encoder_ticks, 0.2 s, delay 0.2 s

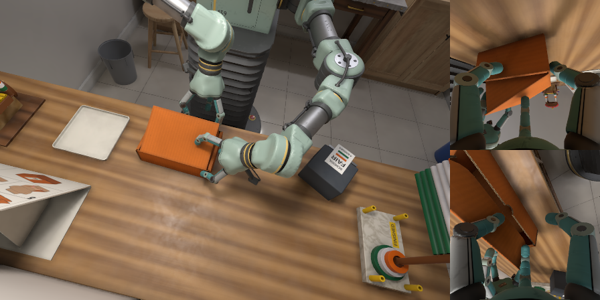R joints 116 10 -114 107 -108 79 134, 483 -4 91, 26 -2 -97, -44 89 -13, 77, tips 0 -47 147, 41 23 146, -40 24 147. L joints 90 20 -98 51 -69 91 3, 601 45 75, -21 -65 -73, 96 2 -29, 85, tips 0 52 147, 43 -25 147, -43 -25 147. Torso joints 255. Base. Camera 889 95 633, -50 -1 -87, -21 97 11
3365,2166,746,3266,816,2943,3575,77,0,-47,147,41,23,146,-40,24,147,3073,2278,935,2632,1265,3087,2084,85,0,52,147,43,-25,147,-43,-25,147,255,0,0,2048

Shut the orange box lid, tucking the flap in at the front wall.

3350,2163,740,3281,792,2935,3605,80,0,-47,147,41,23,146,-43,23,147,3099,2303,919,2744,1216,2991,2166,71,0,47,146,43,-25,147,-43,-25,147,255,0,0,2048
